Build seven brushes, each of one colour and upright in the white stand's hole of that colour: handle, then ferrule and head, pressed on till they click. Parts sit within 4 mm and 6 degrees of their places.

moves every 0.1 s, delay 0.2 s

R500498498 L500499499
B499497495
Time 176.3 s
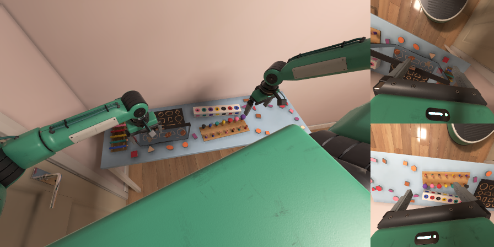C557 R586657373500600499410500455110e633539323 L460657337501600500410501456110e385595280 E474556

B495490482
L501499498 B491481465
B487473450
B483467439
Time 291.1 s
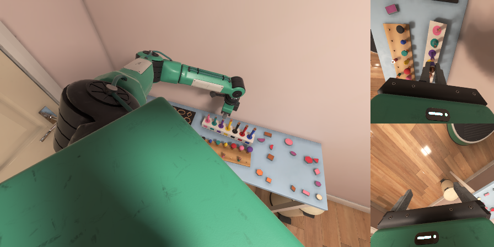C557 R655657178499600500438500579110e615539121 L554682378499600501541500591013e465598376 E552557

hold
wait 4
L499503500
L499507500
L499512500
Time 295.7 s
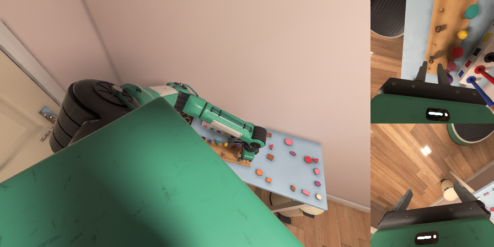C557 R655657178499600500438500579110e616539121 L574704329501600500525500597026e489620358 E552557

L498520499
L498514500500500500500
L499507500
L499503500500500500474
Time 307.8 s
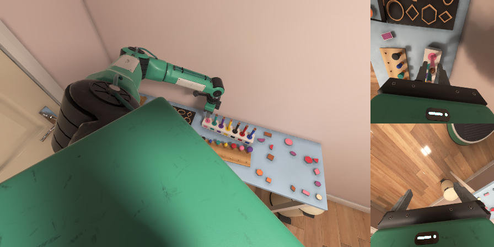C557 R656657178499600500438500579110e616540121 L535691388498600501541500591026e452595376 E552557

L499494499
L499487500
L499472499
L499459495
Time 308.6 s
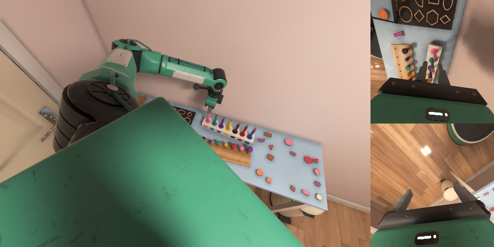C557 R656657178499600500438500579110e616540121 L535675383499600501540499591026e447589378 E552557

L503537454499496500500
L503545458500495500500e515526492
L501548463500494500500e515527490
L500545469500493499500e514526489
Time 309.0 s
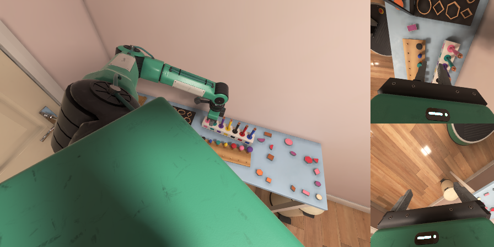C557 R656657178499600500438500579110e616539121 L536683366499600500536500593030e449594376 E552557

L499536478500493499500
L499523487500494499500
L500510494
L499503498
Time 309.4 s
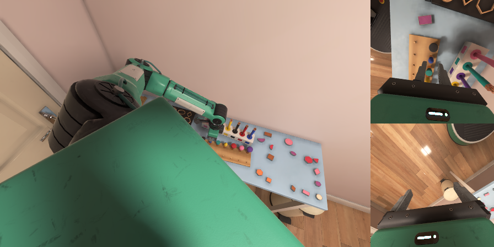C557 R656657178499600500438500579110e616539121 L536699355499600500528500596030e454604372 E552557

hold
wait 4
L499504501
L499509501
L499517501
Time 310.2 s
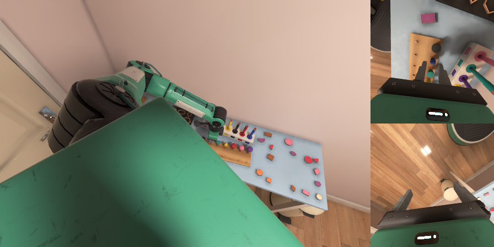C557 R656657178499600500438500579110e616539121 L536702353500600500525500597030e454606371 E552557

L499522501
L499521500
L499515500
L499507500
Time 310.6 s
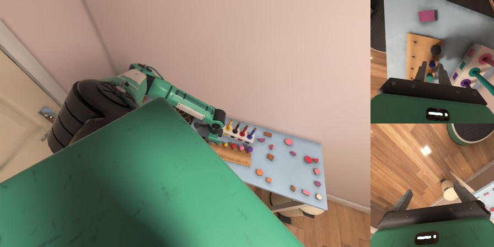C557 R656657178499600500438500579110e616539121 L537708354500600500525500597030e456609370 E552557

L499502500500500500470
L499500500
hold
hold
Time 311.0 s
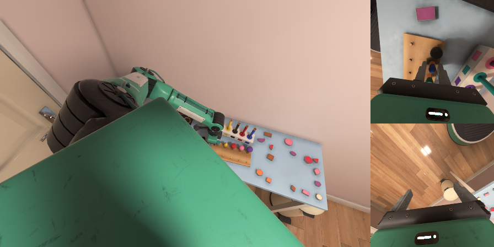C557 R656657178499600500438500579110e616539121 L537713354500600500525500597020e457611369 E552557

hold
L499497500
L500492501
L504480503500501500500
L509469505
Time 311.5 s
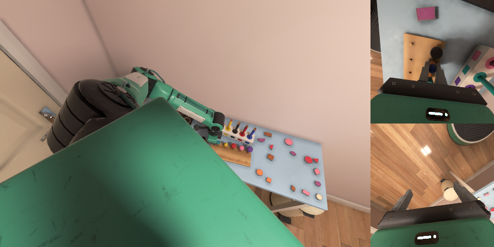C557 R656657178499600500438500579110e616539121 L537712354500600500525500597016e457611369 E552557

L519460508500502500500
L529457509500503500500
L540458509500504500500
L546463507500504500500e538492505
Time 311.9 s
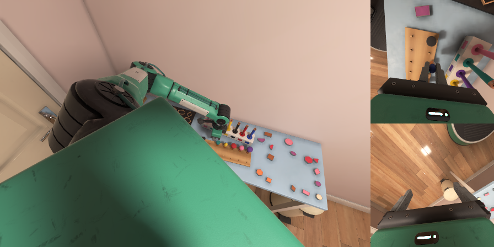C557 R656657178499600500438500579110e616539121 L543699356500600500527500596016e458607371 E552557

L550468506500503500500
L553472505500503500500
L555476504500504500500
L556478503500504500500
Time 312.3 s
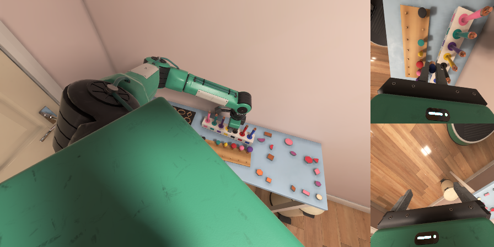C557 R656657178499600500438500579110e616539121 L562684360500600500532500595016e471603373 E552557

L553482502501504500500
L548486501501505499500
L534492501501504499500
L520495500500503499500
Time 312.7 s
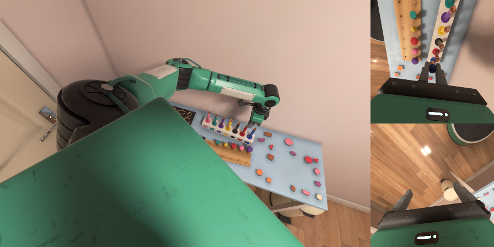C557 R655657178499600500438500579110e615539121 L585676361499600500538501592016e492602370 E552557

L507498500
hold
hold
hold
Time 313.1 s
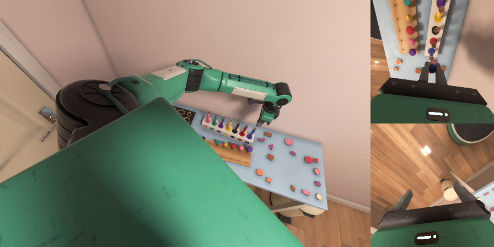C557 R655657178499600500438500579110e615539121 L593674361500600500542500591016e501601367 E552557

L499499500
hold
hold
hold
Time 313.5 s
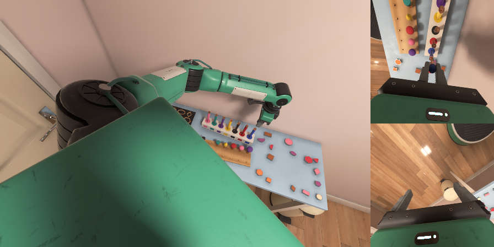C557 R655657178499600500438500579110e615539121 L593674361500600500541500591016e501601367 E552557

hold
L498500500
L498502499
L498505498
L499508498
L499511499e505502496
L498514500
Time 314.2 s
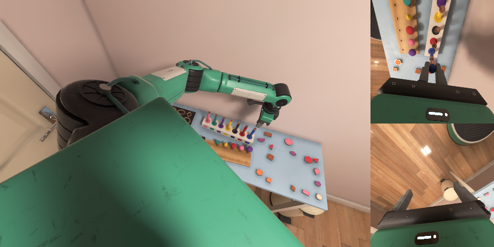C557 R655657178499600500438500579110e615539121 L593676360500600500541500591016e501602366 E552557

L498513500
L498511500
L498509500
L498509500
